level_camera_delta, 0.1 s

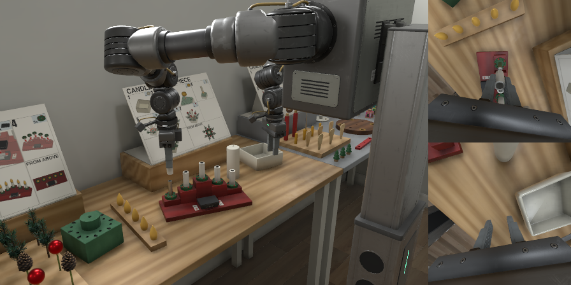R 219 540 1315, 0 100 0, -34 0 94, 32. L -154 485 1088, 0 100 0, -8 0 100, 19. Base. Camera 1432, -1 36 93, 100 2 0

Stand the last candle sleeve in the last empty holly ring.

R500500500 L498516500500500500481 B500500500
